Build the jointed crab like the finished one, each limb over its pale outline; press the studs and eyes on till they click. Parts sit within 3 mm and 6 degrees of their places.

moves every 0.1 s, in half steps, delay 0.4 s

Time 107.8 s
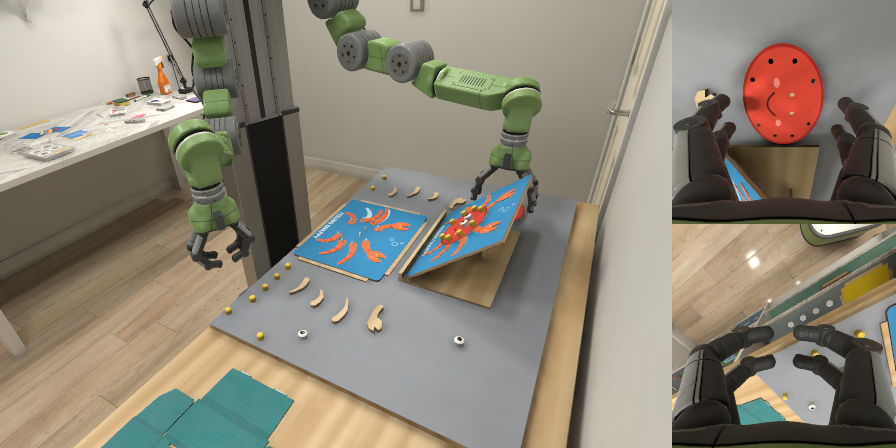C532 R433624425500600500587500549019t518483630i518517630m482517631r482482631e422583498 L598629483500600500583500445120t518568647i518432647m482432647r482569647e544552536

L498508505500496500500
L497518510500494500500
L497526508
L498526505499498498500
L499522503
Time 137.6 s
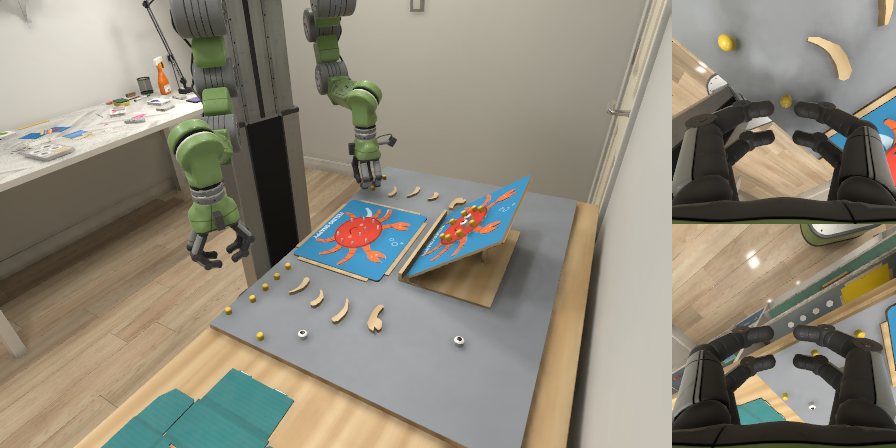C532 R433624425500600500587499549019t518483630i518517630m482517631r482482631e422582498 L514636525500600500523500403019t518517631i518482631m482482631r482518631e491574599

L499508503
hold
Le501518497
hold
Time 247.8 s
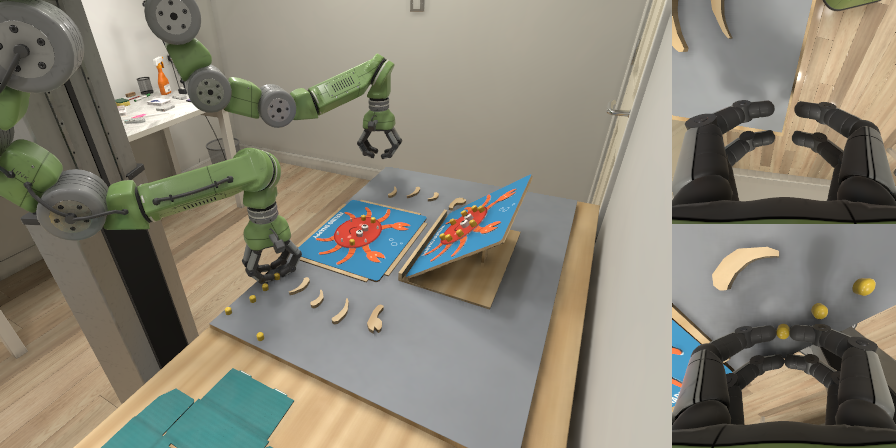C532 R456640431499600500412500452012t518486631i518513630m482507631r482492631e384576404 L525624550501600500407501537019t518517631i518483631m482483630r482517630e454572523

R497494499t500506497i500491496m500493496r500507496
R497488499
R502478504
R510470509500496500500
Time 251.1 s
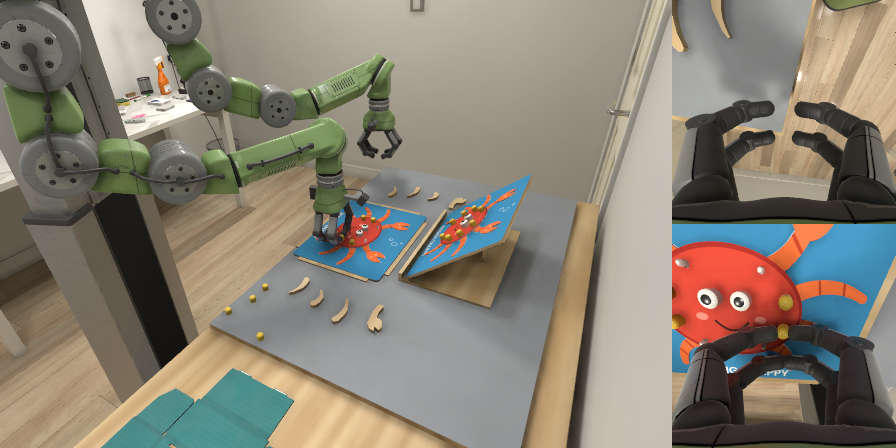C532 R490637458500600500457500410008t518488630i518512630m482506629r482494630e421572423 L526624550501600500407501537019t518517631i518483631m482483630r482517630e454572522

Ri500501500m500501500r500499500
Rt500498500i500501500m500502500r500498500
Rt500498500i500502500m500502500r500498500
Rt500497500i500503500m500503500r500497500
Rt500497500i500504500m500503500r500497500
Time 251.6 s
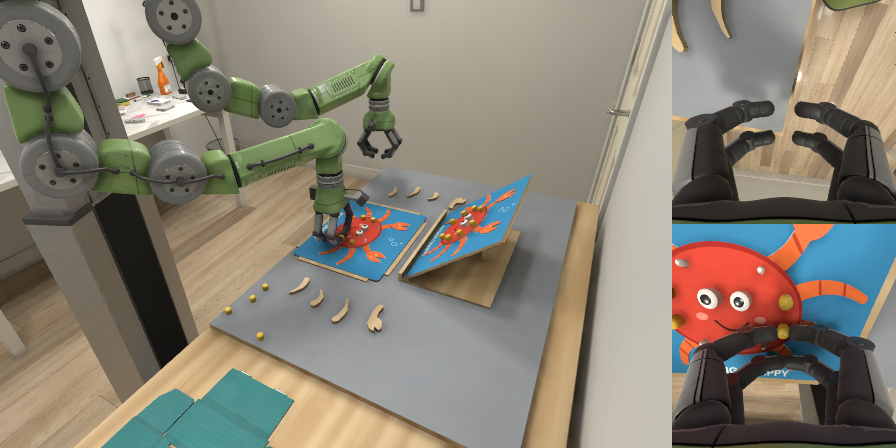C532 R490637458500600500457500410010t518486631i518513631m482507630r482493630e421572423 L525624550501600500407501537019t518517631i518483631m482483630r482517630e454572522

Rt500499500i500502500m500506500r500494500
Rt500501500i500500499r500494500
Ri500499500m500505501
R497494499
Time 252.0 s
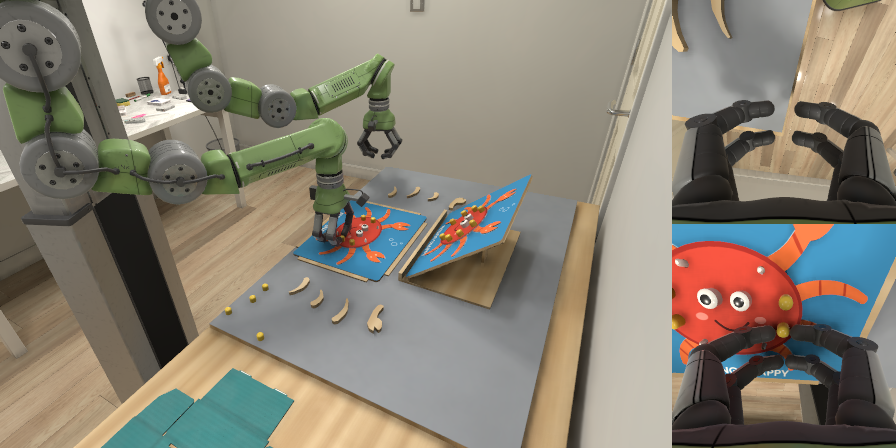C532 R490637459500600500457500410016t518483631i518515631m482510630r482491630e421572423 L525624550501600500407501537019t518517631i518483631m482483630r482517630e454572523

R497484497
R497480497
hold
hold
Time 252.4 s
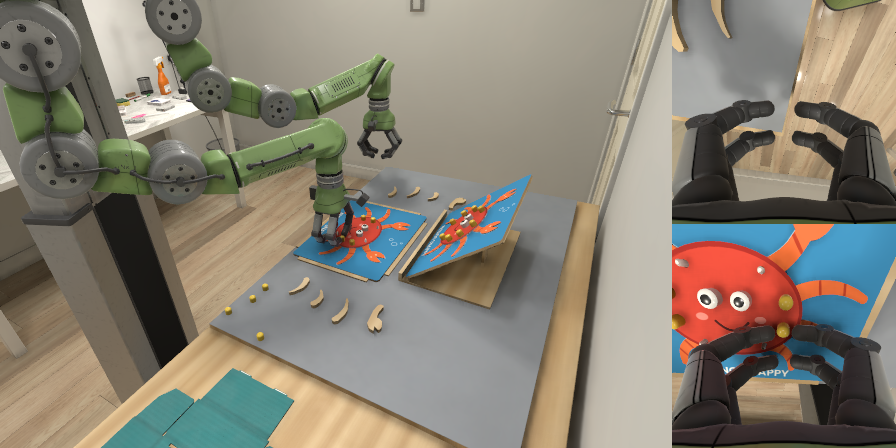C532 R490637459500600500457500410016t518484631i518516631m482515631r482485630e421572423 L525624550501600500407501537019t518517631i518483631m482483630r482517630e454572522

hold
R500500500502502499500t500504500i500497500m500497500r500502501
Rt500506500i500495500m500495500r500504501
R499500498500502500500i500495500m500495500r500505500
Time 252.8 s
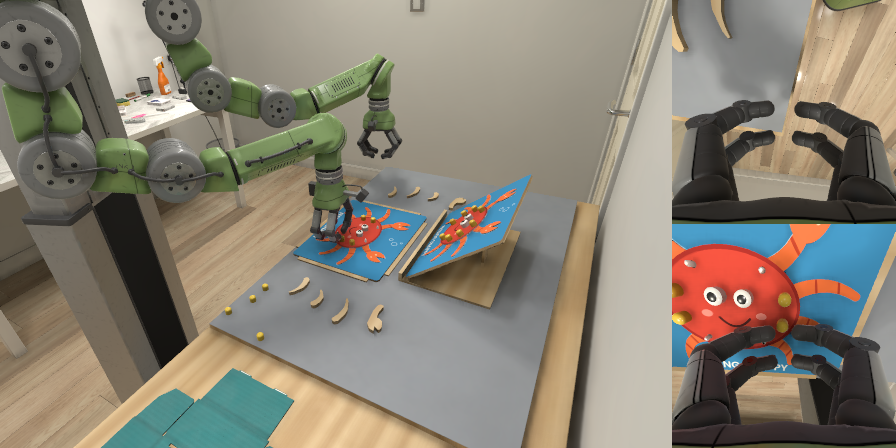C532 R490634458500600500457500410015t518484631i518516631m482515631r482485630e421571423 L525624550501600500407501537019t518517631i518483631m482483630r482517630e454572522

R499500498t500504500i500495500m500495500r500505500
R497502499t500503500i500495500m500495500r500505500
R497506499t500503500i500495500m500495500r500505500
R497512499t500504500i500495500m500495500r500505500
R497520499t500504500r500504500
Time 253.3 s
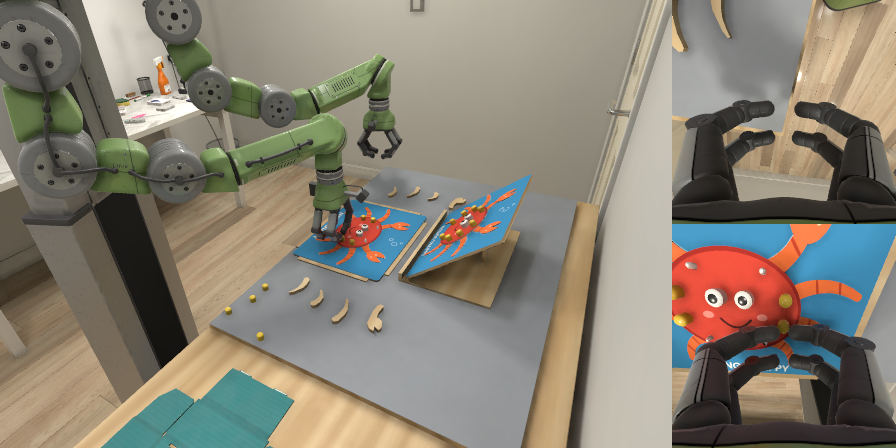C532 R490635458500600500456500410005t518490631i518511631m482511631r482488631e421571423 L525624550501600500407501537019t518517631i518483631m482483630r482517630e454572522

R497532497t500500499i500498499m500498499r500501499
R497542497t500502498i500494497m500495496r500505496
R496542495t500504498i500490496m500491494r500508494
R496536495t500505500i500488498m500490494r500510494
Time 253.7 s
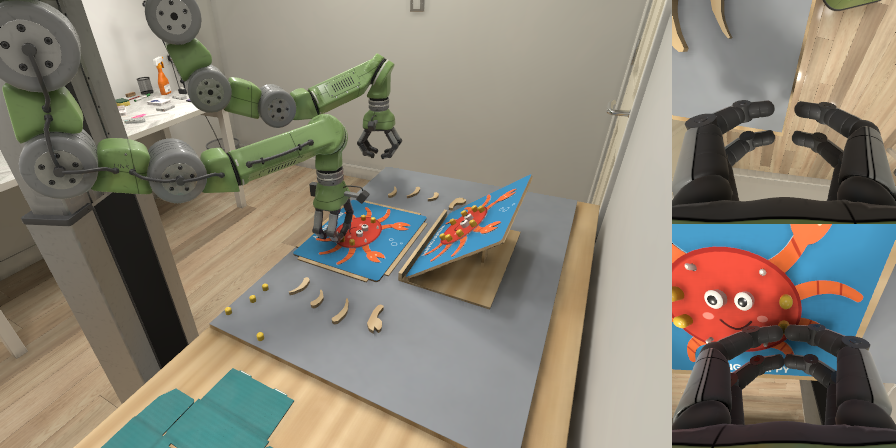C532 R490635459501600500456501410001t518492631i518509631m482507631r482493631e421571423 L525624550501600500407501537019t518517631i518483631m482483630r482517630e454572523

hold
hold
R493508494m500491495r500509495
R493488494t500500503i500495503m500496497r500504497
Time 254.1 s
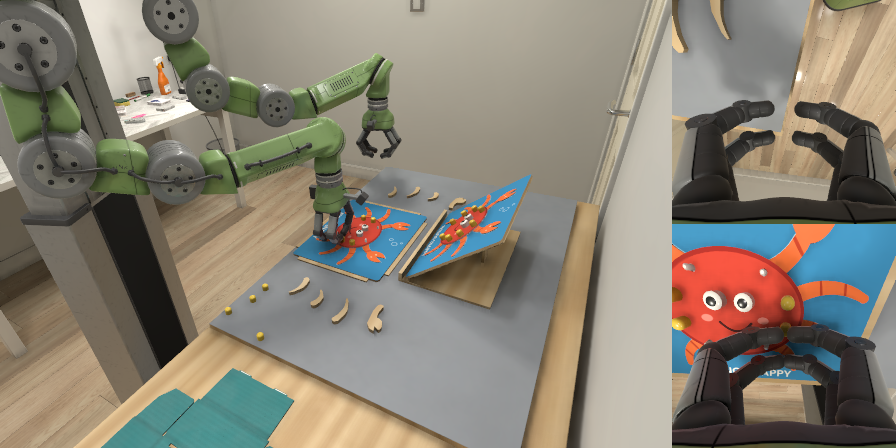C532 R490637459503600500456501410000t518494626i518509625m482505630r482494630e421572423 L525624550501600500407501537019t518517631i518483631m482483630r482517630e454572523

R496484495t500494503i500506503m500505499r500496499
R496484495t500489502i500512502m500511500r500489500
R488484492503502501500t500490502i500511502m500511501
R479486485500508500500t500494501r500492501
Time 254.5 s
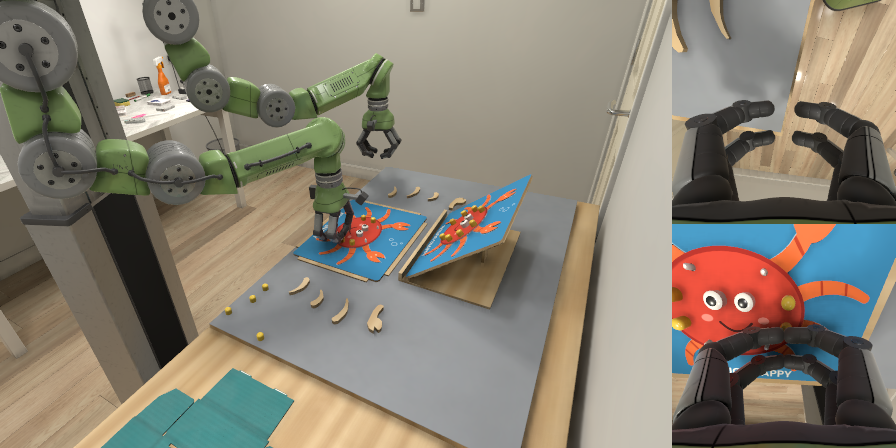C532 R490636459501600500456500410000t518493628i518505628m482505630r482494630e421572423 L525624550501600500407501537019t518517631i518483631m482483630r482517630e454572523

R469490472500514500500
R455496458500520500500m500502500
R438500443500526500500i500501500
R425502433501532502500
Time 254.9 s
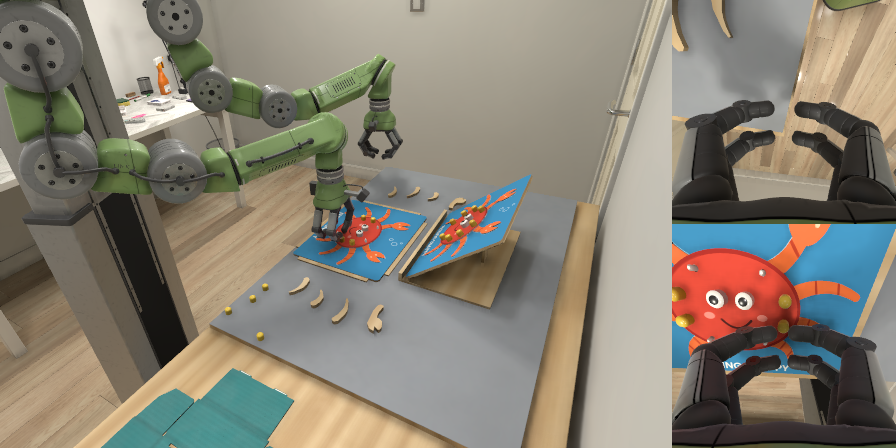C532 R488633457500600500454501411017t518483631i518516630m482516631r482484630e419571421 L525624550501600500407501537019t518517631i518483631m482483630r482517630e454572522

R418500428501536502500
R416500426498538501500
R416502426498536501500e411492463
R419504429499536503500e414496468
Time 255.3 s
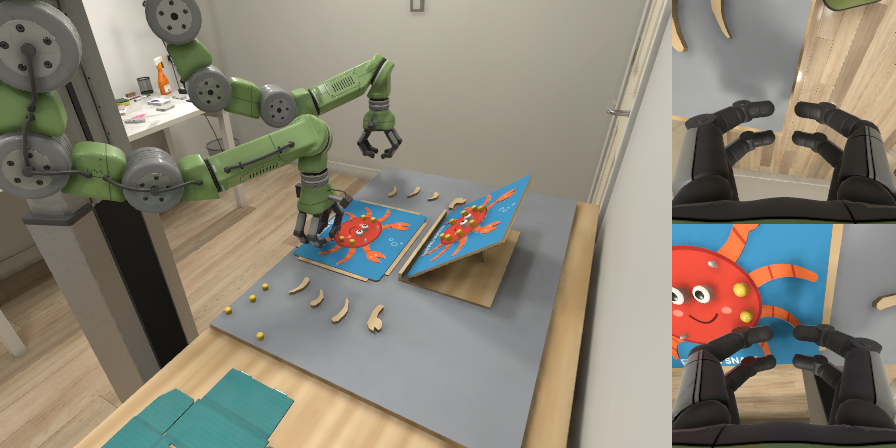C532 R478633448501600501441501420019t518482631i518517631m482517631r482483630e405574413 L526624550501600499407501537019t518517631i518483631m482483630r482517630e454572523

R434506439499530503500
R445510451499524503500
R462508466498516501500
R476510479498510501500
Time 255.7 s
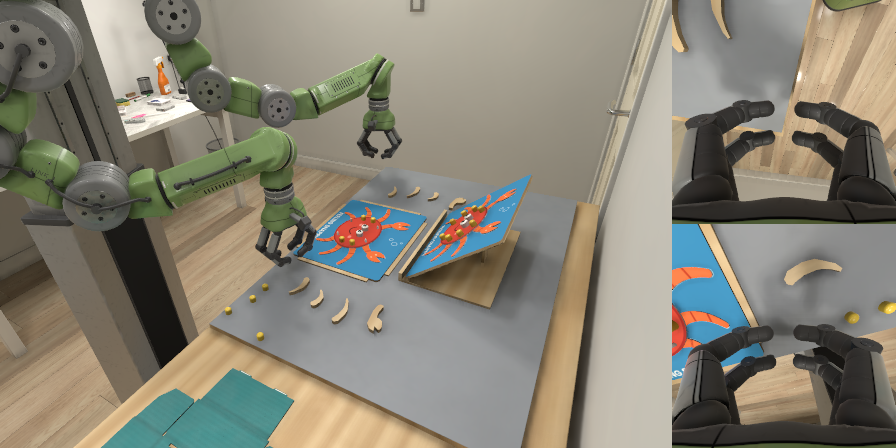C532 R461632433501600501421501438019t518482631i518517631m482517631r482483630e385573405 L525624550501600499407501537019t518517631i518483631m482483630r482517630e454572523

R490508491
R494506496
hold
hold
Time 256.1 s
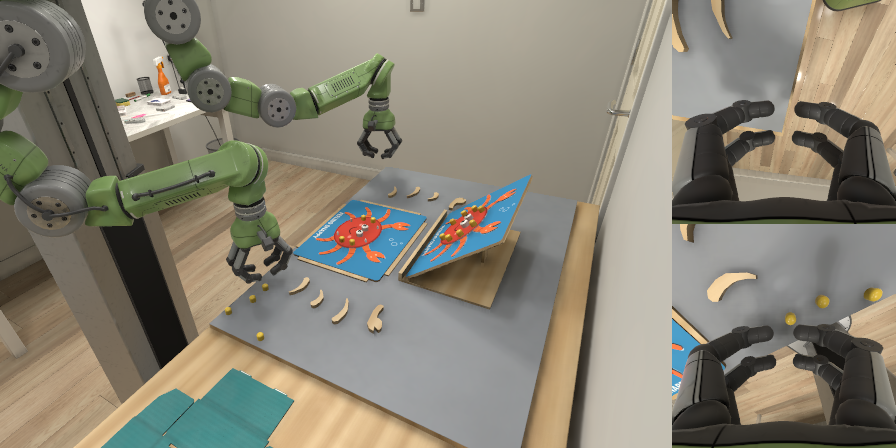C532 R451634423500600501412501452019t518482631i518517631m482517631r482483630e376573403 L525624550501600500407501537019t518517631i518483631m482483630r482517630e454572523

hold
hold
hold
R502508499
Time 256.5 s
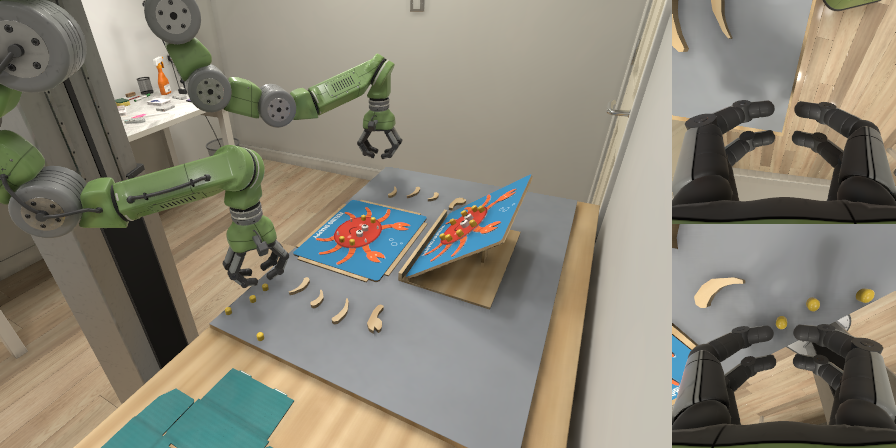C532 R450635423500600500412500453019t518482631i518517631m482517631r482483630e375573403 L525624550501600500407501537019t518517631i518483631m482483630r482517630e454572523

R504518498
R501520497e503518501 Le500498500
R499516498e500520500 Le500496500
R499512498e498516501 Le500496500
R499506498e500510500 Le500496500
hold
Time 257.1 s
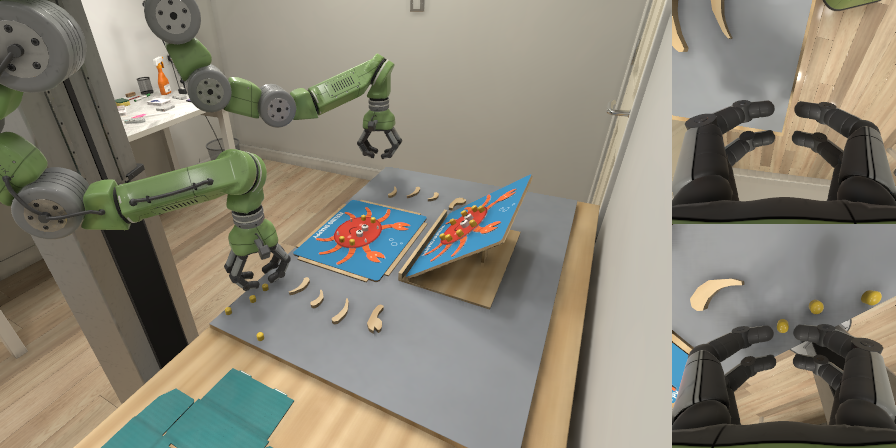C532 R451639423500600500412500453019t518482631i518517631m482517631r482483630e376575403 L526624550501600500407501537019t518517631i518483631m482483630r482517630e454572523

hold
hold
Rt500506500i500495500m500495500r500505500
hold
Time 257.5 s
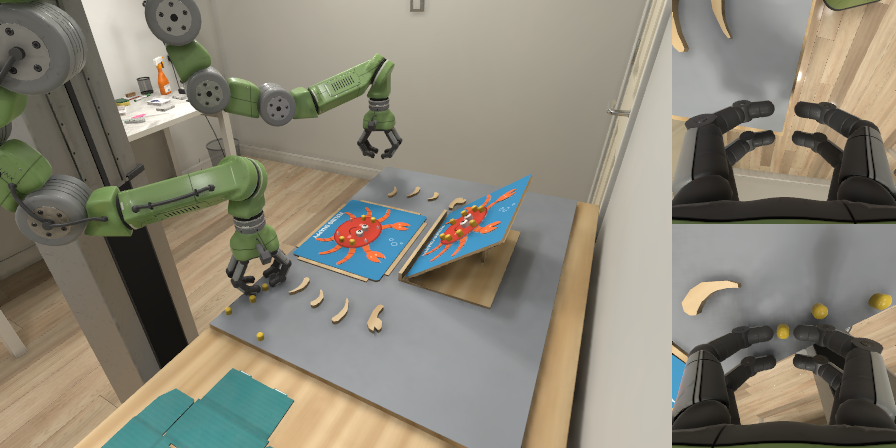C532 R451640423500600500412500453019t518482631i518517631m482517631r482483630e376578403 L525624550501600500407501537019t518517631i518483631m482483630r482517630e454571523

Ri500495500m500495500
Rt500503500i500495500m500495500r500505500
Rt500498500i500500499m500495500r500505500
Ri500500499m500495500r500505500
Rm500495500r500505500
Rm500495500r500505500
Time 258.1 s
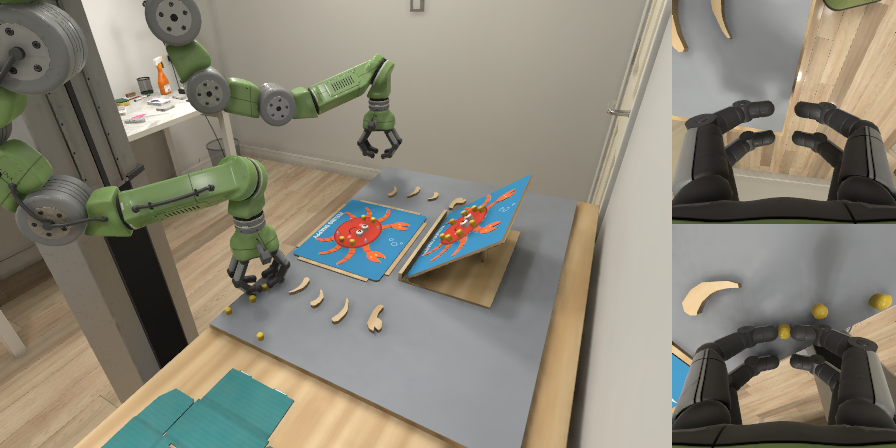C532 R451640423500600500412500453010t518487631i518514631m482512631r482488630e376578403 L525624550501600500407501537019t518517631i518483631m482483630r482517630e454571523

Rt500503498i500496498m500498498r500502498
Rt500506497i500493497m500495496r500505496
Rt500508497i500490496m500492495r500507495
Rm500493496
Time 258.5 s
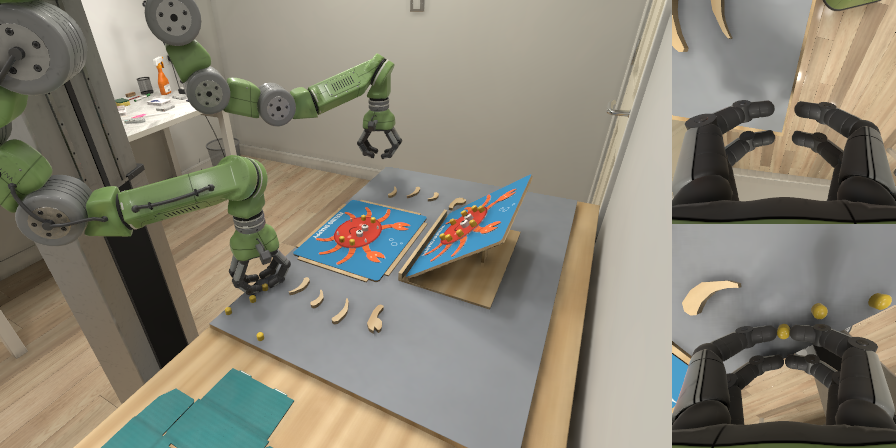C532 R451640423500600500412500453012t518485631i518514630m482507631r482493631e376578403 L525624550501600500407501537019t518517631i518483631m482483630r482517630e454571523

R497496499
R497488499
R502478504t500505497
R507470512i500491495
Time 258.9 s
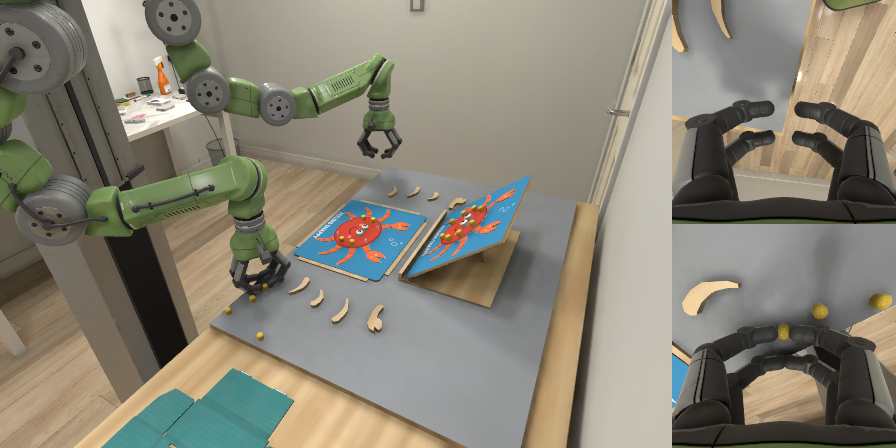C532 R451640423500600500412500453008t518488630i518512630m482506630r482494629e376578403 L525624550501600500407501537019t518517631i518483631m482483630r482517630e454571523

R519470525
R534474540
R550482559
R566490577
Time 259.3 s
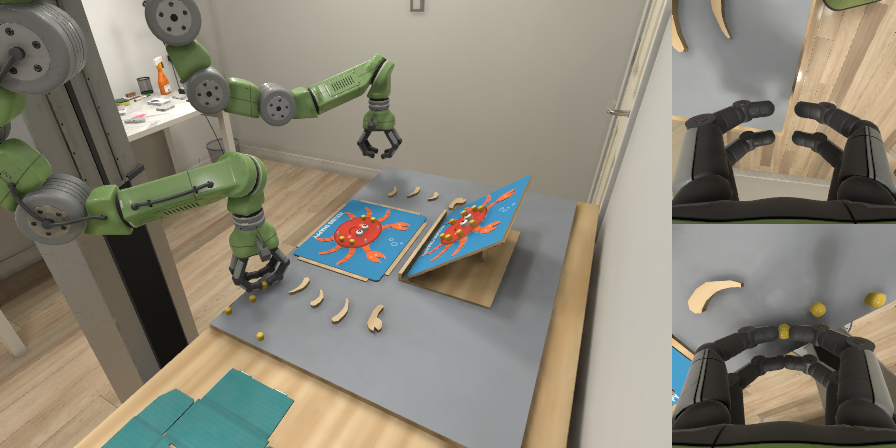C532 R452636424500600500412500453008t518488630i518512630m482506630r482494629e377577403 L525624550501600500407501537019t518517631i518483631m482483630r482517630e454571523

R574496586
R577498592
R577498592
R577498592
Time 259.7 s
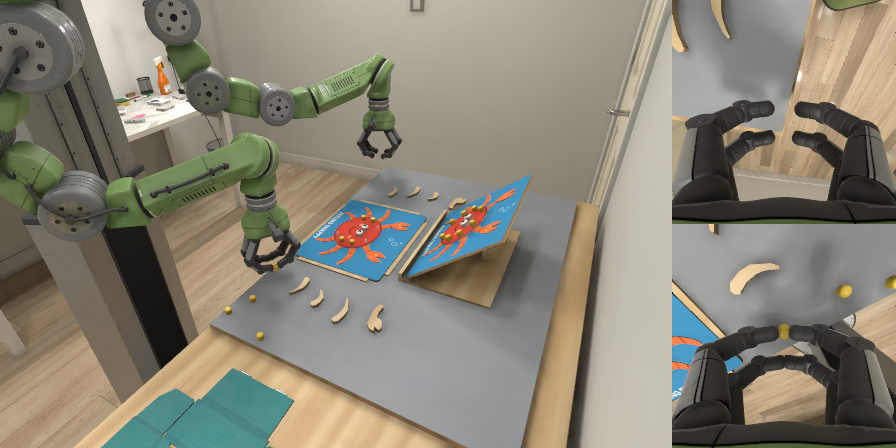C532 R460632434500600500412500453008t518488630i518512630m482506630r482494629e391577407 L525624550501600500407501537019t518517631i518483631m482483630r482517630e454571522

R568498582
R556500568
R541502548
R527504528
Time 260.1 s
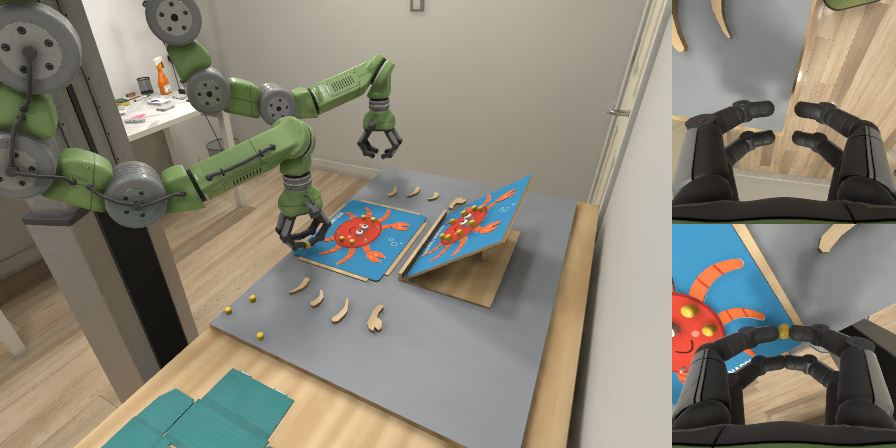C532 R477632453499600499412499453008t518488630i518512630m482506630r482494629e412577419 L526624550501600500407501537019t518517631i518483631m482483630r482517630e454571522

R512506514
R502506504
R497504499
R499504498
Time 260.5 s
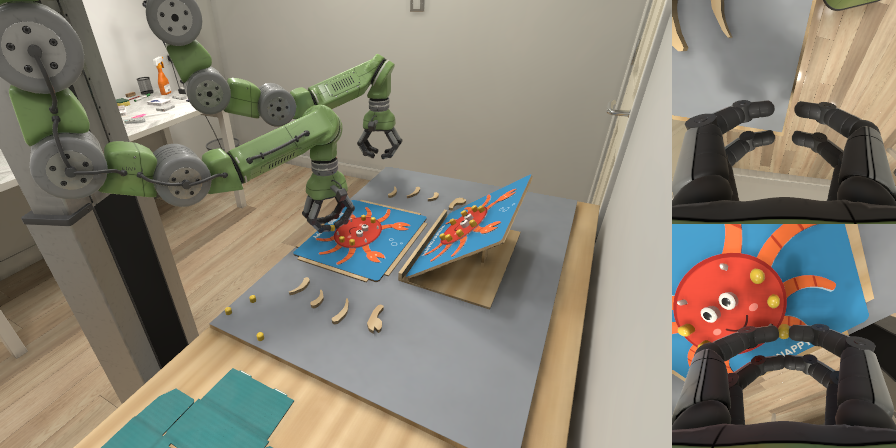C532 R488633467499600499412499453008t518488630i518512630m482506630r482494629e423574427 L526624550501600500407501537019t518517631i518483631m482483630r482517630e454572522

R499502498
hold
hold
hold
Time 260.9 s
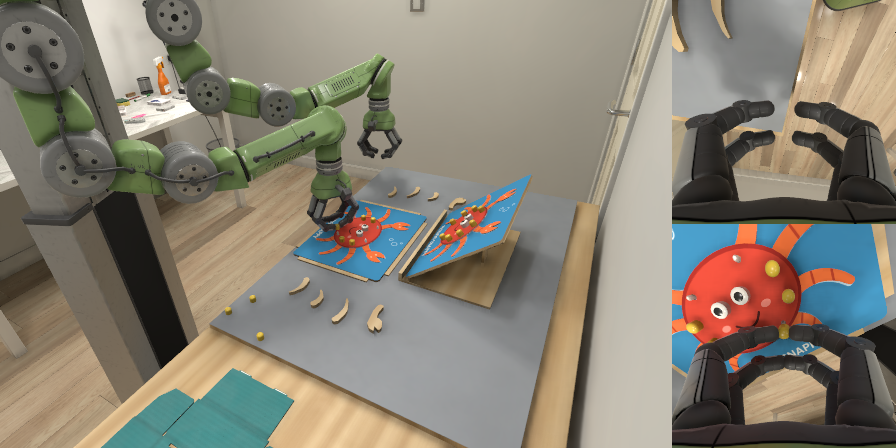C532 R489634468500600500412500453008t518488630i518512630m482506630r482494629e424575427 L525624550501600500407501537019t518517631i518483631m482483630r482517630e454571522

R497504499
R497508499
R499510498
R499508498
R497506499
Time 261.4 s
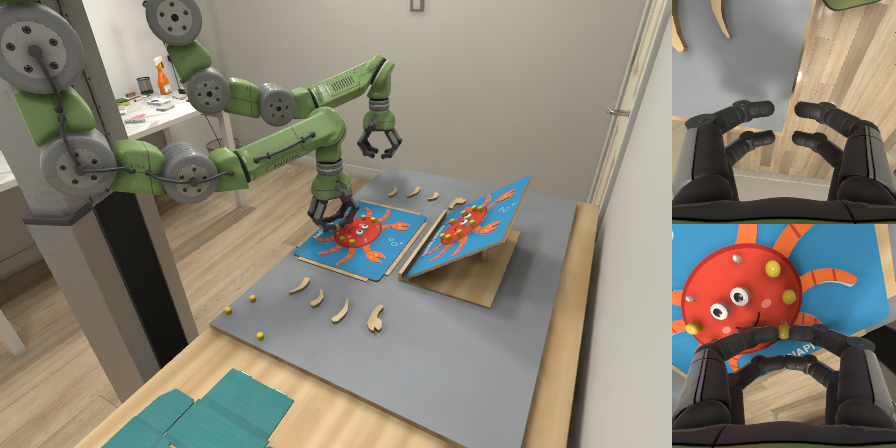C532 R490634468500600500412500453008t518488630i518512630m482506630r482494629e424575427 L525624550501600500407501537019t518517631i518483631m482483630r482517630e454571522

R497504499
R497502499501500497500
hold
hold
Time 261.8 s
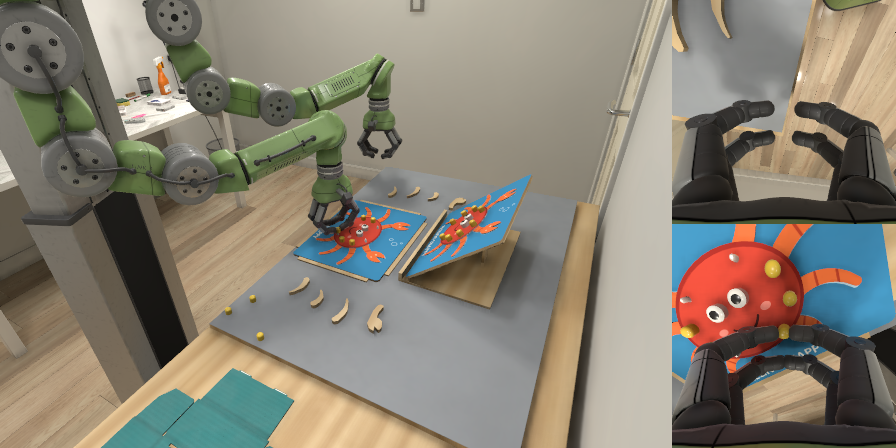C532 R490636468500600500412500453008t518488630i518512630m482506630r482494629e424575427 L526624550501600500407501537019t518517631i518483631m482483630r482517630e454571522

hold
Rt500503498i500493496m500495497r500505497
Rt500501499i500497499m500498499r500502499
Rt500499500i500501500m500501500r500499500
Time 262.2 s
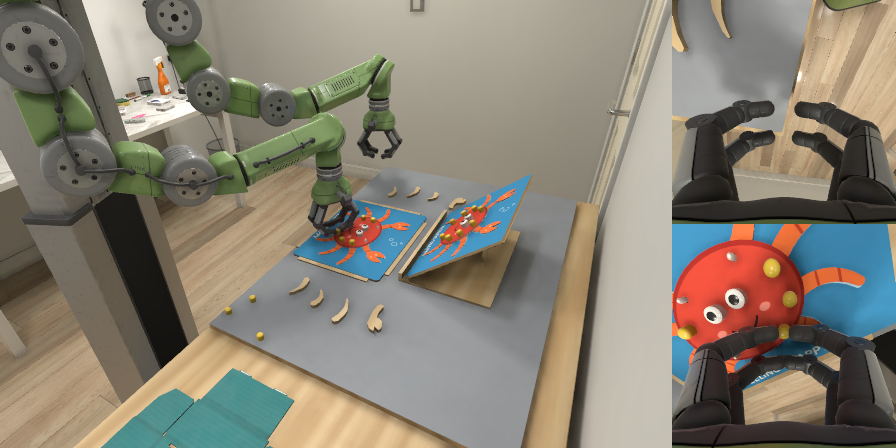C532 R490637468501600500412501453008t518488630i518512630m482506630r482494629e423576427 L525624550501600500407501537019t518517631i518483631m482483630r482517630e454571522

Rt500499500
Rt500498500i500502500m500502500r500498500
Rt500498500i500502500m500502500r500498500
Rt500496500i500504500m500504500r500496500
Rt500498500i500503500m500506500r500494500
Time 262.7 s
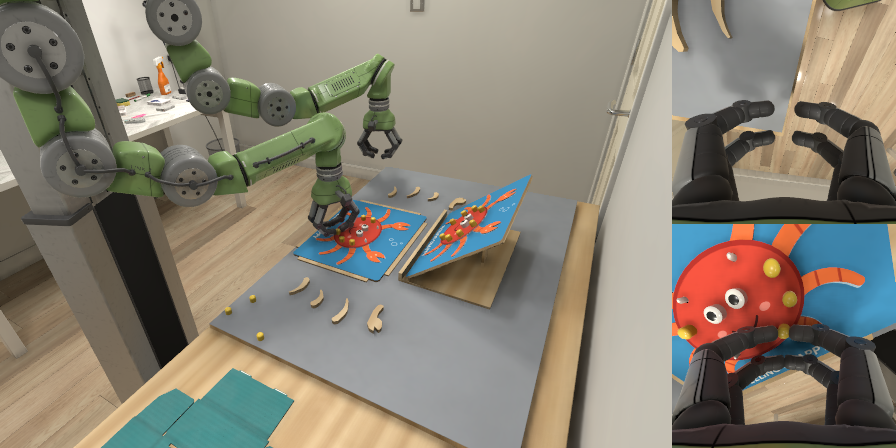C532 R490637468501600500412501453010t518487631i518513631m482507630r482493630e423576427 L525624550501600500407501537019t518517631i518483631m482483630r482517630e454571522

Rt500499500i500501500m500506501r500494501
Rt500501500i500499500
hold
R497488497m500502500
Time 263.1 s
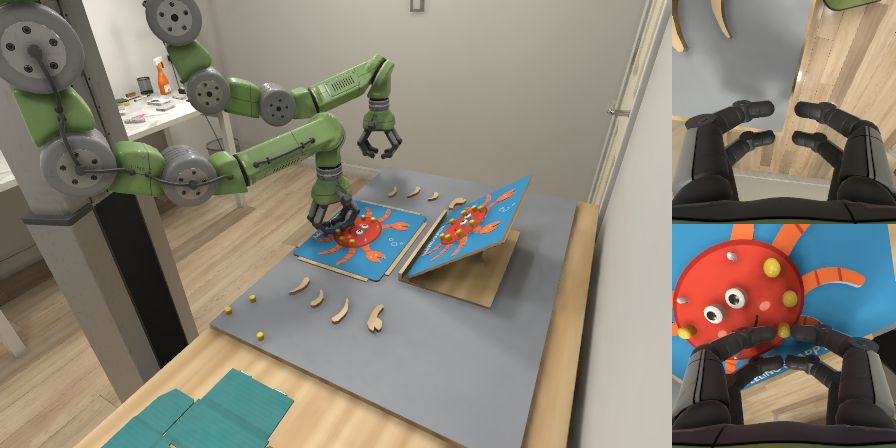C532 R490637468501600500412501453017t518483631i518517631m482511630r482489630e423576427 L525624550501600500407501537019t518517631i518483631m482483630r482517630e454571522

R497480497m500501500r500499500
R497484497
hold
hold
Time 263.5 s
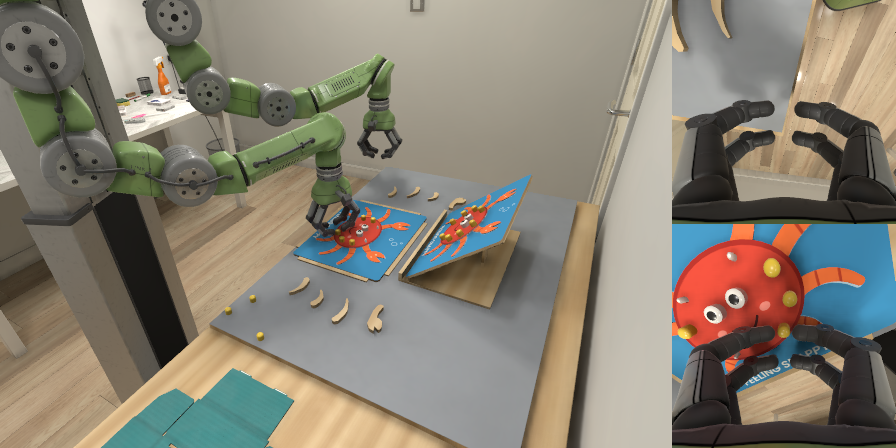C532 R489637468501600500412501453016t518484631i518516631m482514631r482485631e423576427 L525624550501600500407501537019t518517631i518483631m482483630r482517630e454571522

hold
R499498498499500503500t500505500i500495500m500495500r500505500
R499500498
Rt500505500i500495500m500495500r500505500
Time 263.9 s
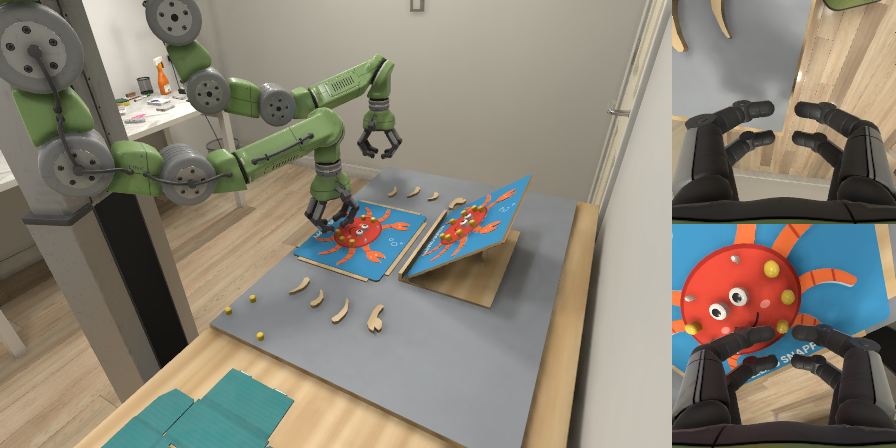C532 R489634468501600500412501453016t518484631i518516631m482515631r482485631e423575427 L525624550501600500407501537019t518517631i518483631m482483630r482517630e454571522

Rt500504500i500495500m500495500r500505500
R498500501t500503500i500495500m500495500r500505500
R497504499t500504500i500495500m500495500r500505500
R499510498t500504500i500495500m500496500r500505500
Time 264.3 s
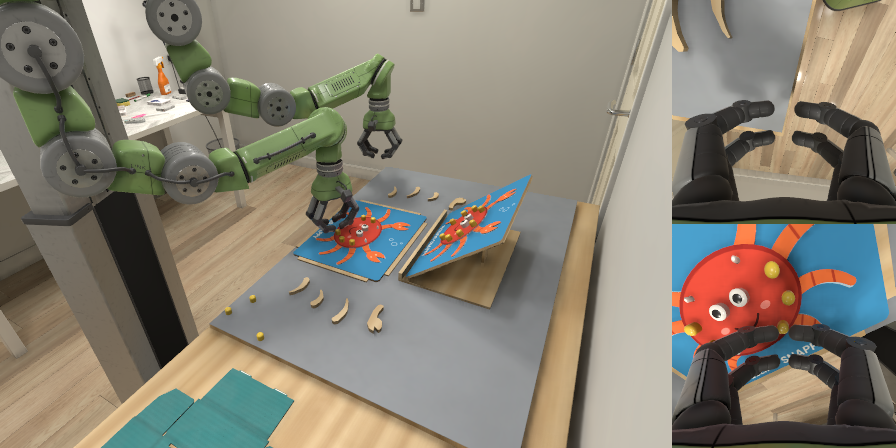C532 R489635468499600500412499453007t518489631i518511631m482511631r482489631e424575427 L526624550501600500407501537019t518517631i518483631m482483630r482517630e454571522

R499518498t500504500
R497530497t500501499i500496498m500496497r500504497
R494540496t500503498i500492497m500491495r500508495
R491540495t500505497i500490496m500489493r500510493
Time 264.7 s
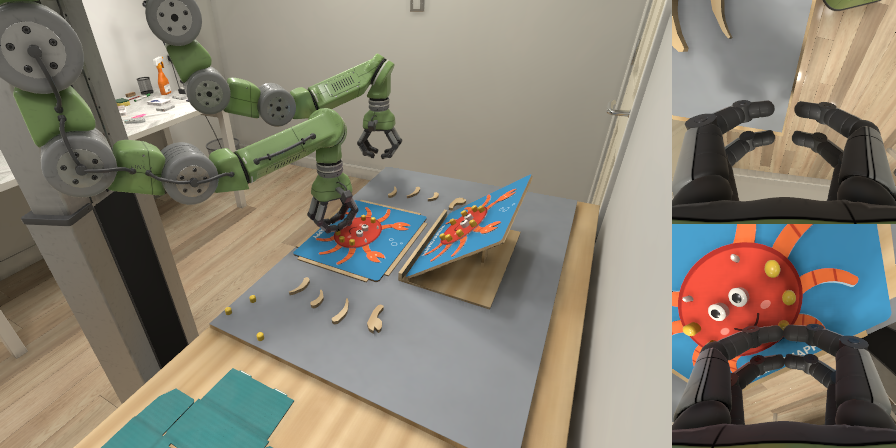C532 R490635468500600500412500453000t518493630i518507630m482507631r482493631e424575427 L525624550501600500407501537019t518517631i518483631m482483630r482517630e454571522

hold
hold
Ri500491500
R491528495t500504500
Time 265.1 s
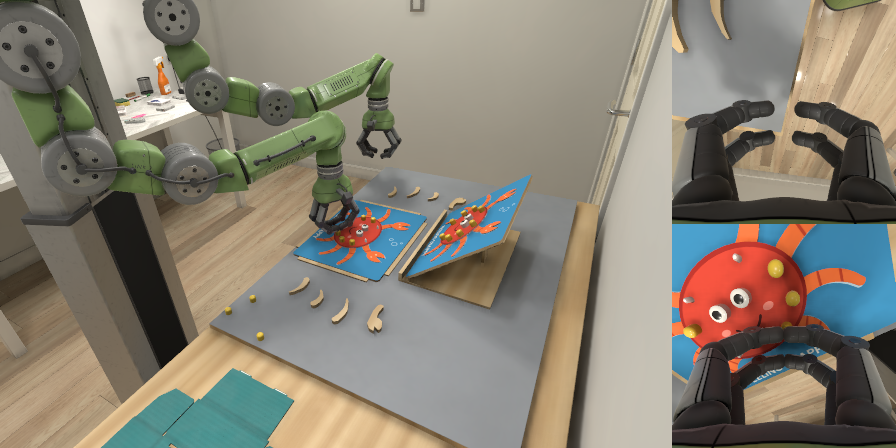C532 R490636468502600500412501453000t518493627i518507626m482506631r482494631e424575428 L525624550501600500407501537019t518517631i518483631m482483630r482517630e454571522

R491510495t500501502i500496502m500495496r500504496
R491490495t500494503i500505504m500505499r500495499
R494484496t500490503i500511504m500511500r500489500
R496484495t500490503i500512503m500511501r500489501
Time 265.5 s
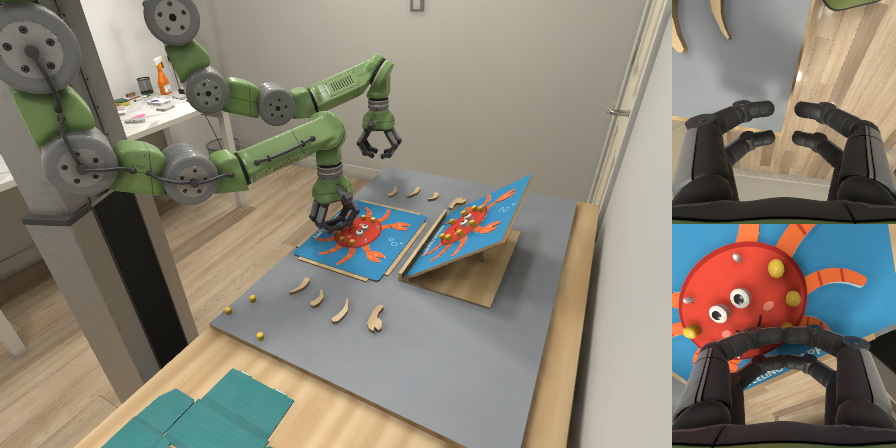C532 R490637469502600499412501453000t518494627i518506626m482506631r482494631e424575428 L525624550501600500407501537019t518517631i518483631m482483630r482517630e454571522

R489486489t500494501i500508501
R482486482
R468492465m500502500
R458496450
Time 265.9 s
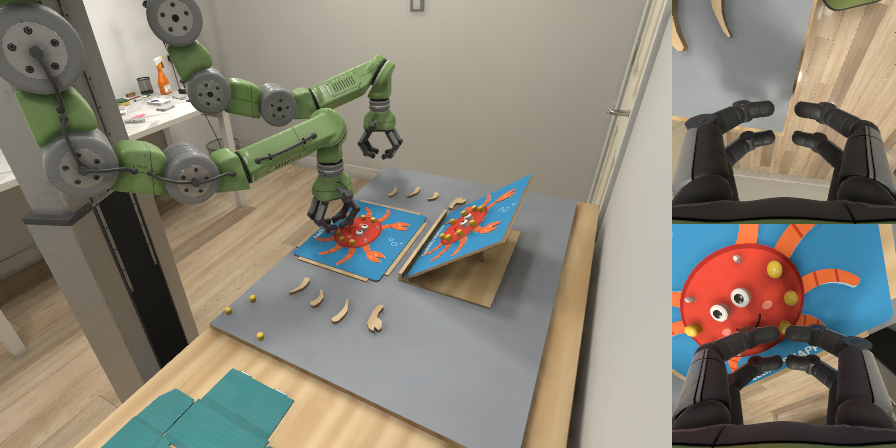C532 R490634468500600500412500453015t518484631i518515631m482515631r482485630e424575427 L526624550501600500407501537019t518517631i518483631m482483630r482517630e454572522

R443498430
R433498415
R426500409
R423500408
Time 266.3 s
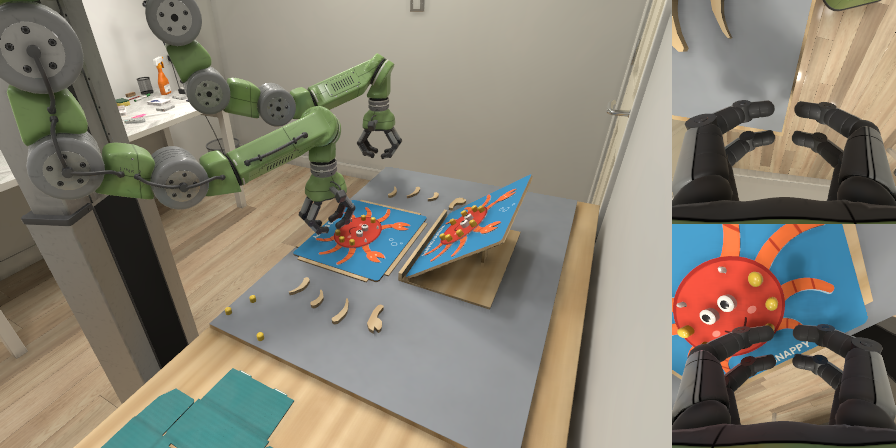C532 R484633461500600500412500453018t518483631i518517630m482517631r482483631e417576422 L525624550501600499407501537019t518517631i518483631m482483630r482517630e454571522

R424500410
R426502409
R425502407
R427504411
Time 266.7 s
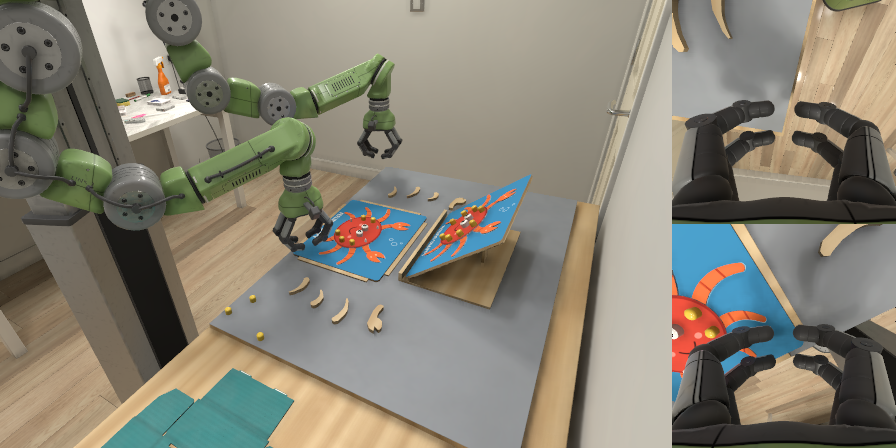C532 R469632443500600501412501453018t518483631i518517630m482518631r482482631e399579411 L525624550501600499407501537019t518517631i518483631m482483630r482517630e454571522

R436506423
R450508441
R465508458
R479510474
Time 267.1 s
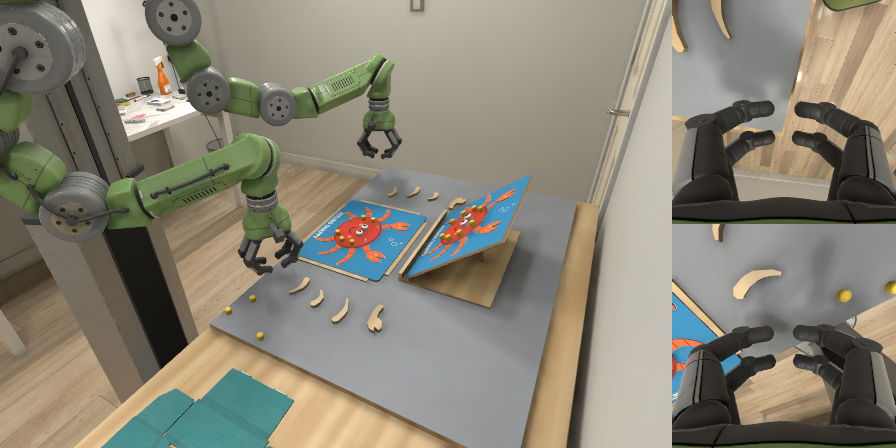C532 R454632424500600501412501453018t518483631i518517630m482518631r482482631e379577404 L525624550501600499407501537019t518517631i518483631m482483630r482517630e454571523

R491508489
R496506495
hold
hold
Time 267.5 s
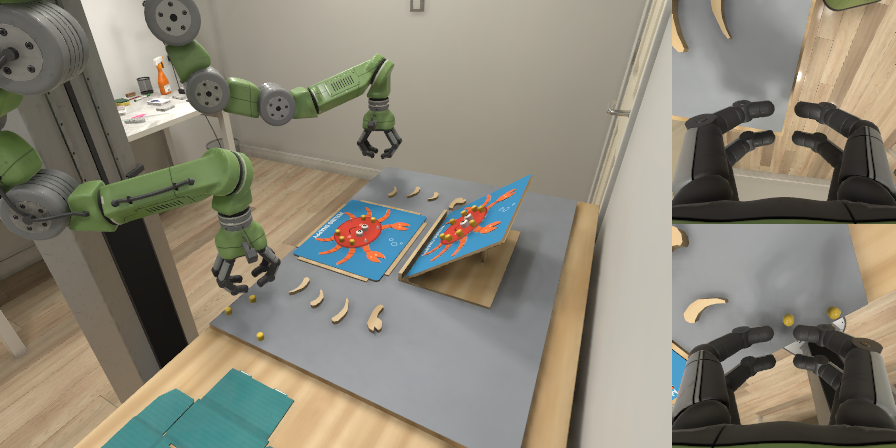C532 R446634414500600501412500453018t518483631i518517630m482518631r482482631e369575404 L525624550501600500407501537019t518517631i518483631m482483630r482517630e454571523

hold
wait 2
R498510501500498500500
R498520501
R498522501e499518498 Le500498500
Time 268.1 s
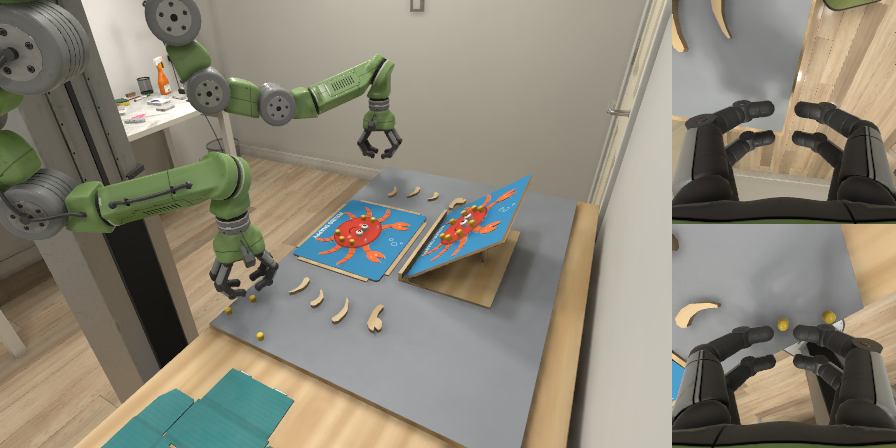C532 R445635414500600500412500453018t518483631i518517630m482518631r482482631e369575404 L525624550501600500407501537019t518517631i518483631m482483630r482517630e454571523

R497518499e499520498 Le500496500
R497512499e500516500 Le500496500
R497508499e500510500 Le500494500
hold
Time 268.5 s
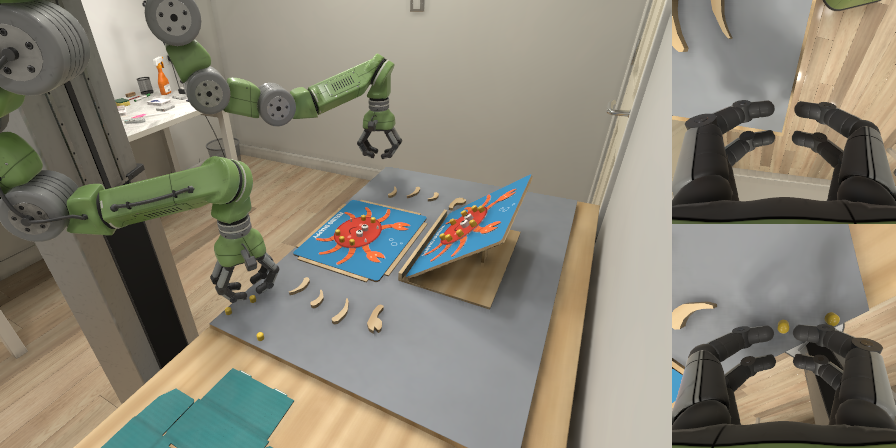C532 R445638414499600500412499452018t518483631i518517630m482518631r482482631e369577404 L526624550501600500407501537019t518517631i518483631m482483630r482517630e454571522

hold
hold
Rt500506500i500495500m500495500r500505500
hold
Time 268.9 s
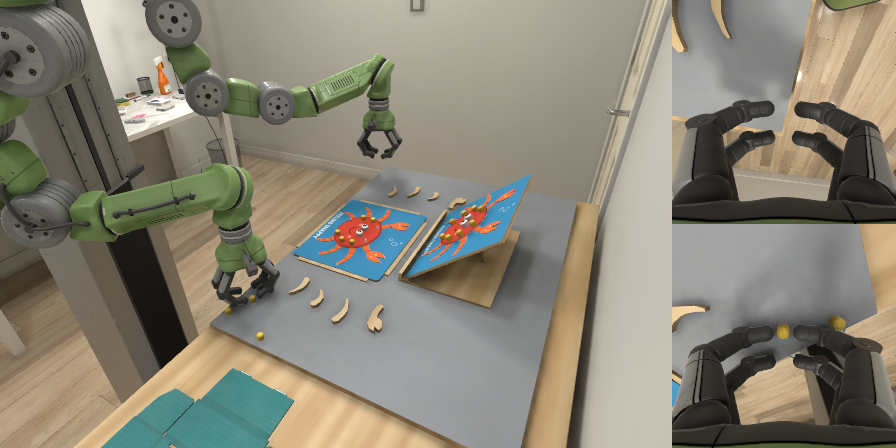C532 R445640414500600500412500452018t518483631i518517630m482518631r482482631e369579404 L525624550501600500407501537019t518517631i518483631m482483630r482517630e454570522

Rm500495500r500505500
Rt500501500m500495500r500505500
Rt500498500i500501500m500495500r500505500
Rm500495500r500505500
Rm500495500r500505500
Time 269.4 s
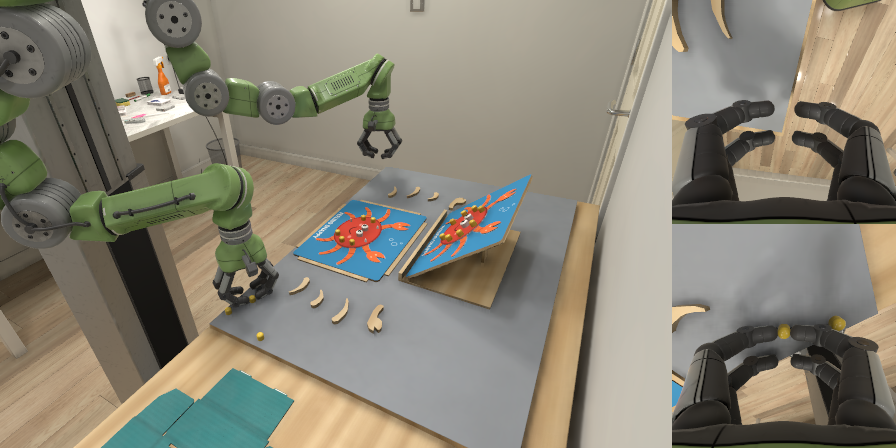C532 R445640414500600500412500452010t518487631i518514631m482513631r482487631e369579404 L525624550501600500407501537019t518517631i518483631m482483630r482517630e454570522

Rt500501500i500499500r500503500
Rt500504498i500495498m500497498r500503498
Rt500503500i500498500m500497500r500503500
Rt500501499m500499499r500501499
